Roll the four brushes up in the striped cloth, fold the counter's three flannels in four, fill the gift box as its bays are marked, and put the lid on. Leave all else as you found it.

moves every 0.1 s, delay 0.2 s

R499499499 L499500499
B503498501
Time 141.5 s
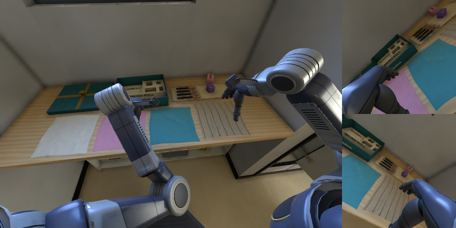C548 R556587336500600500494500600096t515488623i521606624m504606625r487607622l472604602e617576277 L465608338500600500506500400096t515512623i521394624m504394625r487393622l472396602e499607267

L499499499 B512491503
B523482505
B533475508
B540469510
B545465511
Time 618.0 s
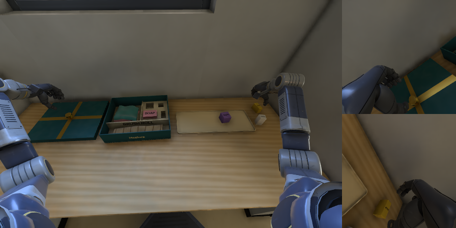C548 R627623386541591509478500598067t515506624i524588626m507588625r490540566l479539560e599602285 L363607361499599513505513401050t515486624i521421625m504421625r487421622l473418609e397602275

hold
R500499499
Re502498499
hold
hold
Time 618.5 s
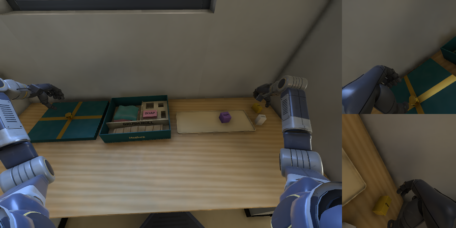C548 R629625386541591509477500597067t515506624i524588626m507588625r490540566l479539560e599602285 L363607361499599513505513401050t515486624i521421625m504421625r487421622l473418609e397602275

hold
hold
R499499499
R498499499
hold
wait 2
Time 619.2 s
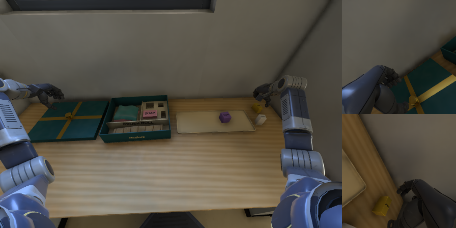C548 R629625386541591509477500597067t515506624i524588626m507588625r490540566l479539560e600601285 L363607361499599513505513401050t515486624i521421625m504421625r487421622l473418609e397602275

R500502499
R501506499
R501509499
R500510500501499500500t500501500m500499500
R500512500t500506500i500498500m500497500r500500499l500500499
R501513499t500502500m500498500r500499500l501500500
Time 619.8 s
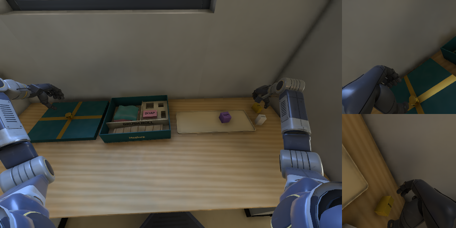C548 R629628386541591510477500597067t515506624i524588626m507588625r490540566l479539560e599603284 L363607361499599513505513401050t515486624i521421625m504421625r487421622l473418609e397602275

R500513499t500504500m500498500r500500499
R500511499500500499500t500499500i500501500r500500501
R500509499i500499500
R500507499
hold
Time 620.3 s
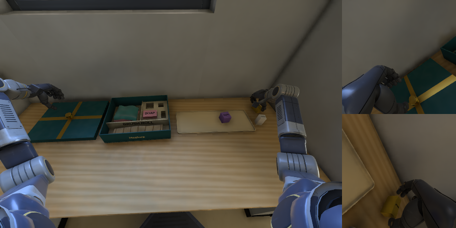C548 R629635386542590510476500597062t515509624i524586626m507585625r490540566l479539560e598605284 L363607361499599513505513401050t515486624i521421625m504421625r487421622l473418609e397602275

R500500499
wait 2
Rt500503500i500499500m500499500r500500499
Rt500507500i500497500m500496499r500500498l500501498
Rt500505500i500495500m500495500r499500500l499500500
Rt500504500m500495500r500500501
Rt500504500i500495500m500495500r500500501l500500501
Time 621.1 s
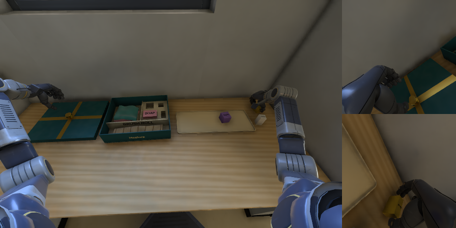C548 R629636386542590510476500597056t515513624i524584626m507583625r490540565l479539559e598605283 L363607361499599513505513401050t515486624i521421625m504421625r487421622l473418609e397602275

Ri500495500m500495500
Rt500504500i500495500m500495500
Rt500499500i500499500m499500500
Rt500505499i500499499m500499499r500500499
Rt501510499i500497499m500497499r500500497l500500497
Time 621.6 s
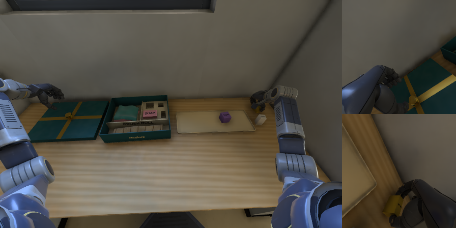C548 R629636386542590510476500597047t515515625i524577626m506577626r490540566l479539560e598605283 L363607361499599513505513401050t515486624i521421625m504421625r487421622l473418609e397602275

Rl501500497
Ri499495500m500495499r500500497
Rt500508499r500500497l501501498
Rl501500498
Rr500500497l500500498
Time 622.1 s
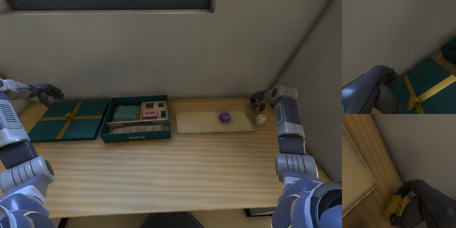C548 R629636386542590510476500597046t515517624i524578625m507578625r490540562l479539556e598605283 L363607361499599513505513401050t515486624i521421625m504421625r487421622l473418609e397602275

Rr500500497l500500498
hold
R499494499r500501497l500501498
R499486499
R496477498
R492470497r499501499l500501499
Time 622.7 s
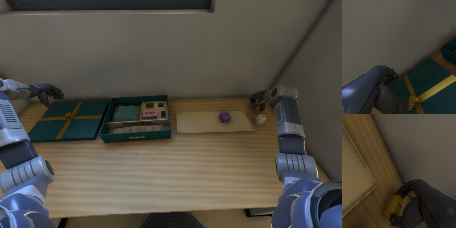C548 R629634386542590510476500597046t515516624i523577625m507577625r490540558l479540553e598605284 L363607361499599513505513401050t515486624i521421625m504421625r487421622l473418609e397602275

R483469496
R472472495500501501500
R464477493r500501499l500501499e497501502
R461480493500502500500e497501503
R459483493
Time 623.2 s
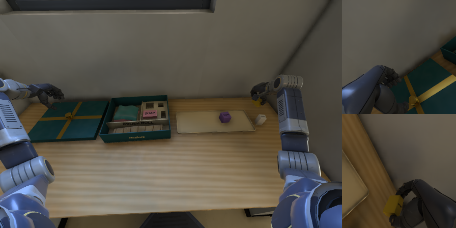C548 R619620385541591510477500597046t515516624i523577625m507577625r490542557l478541552e598604285 L363607361499599513505513401050t515486624i521421625m504421625r487421622l473418609e397602275

R458486493
R457491493499502501500
R456496493
R455498494500501500500
R456498495500501500500
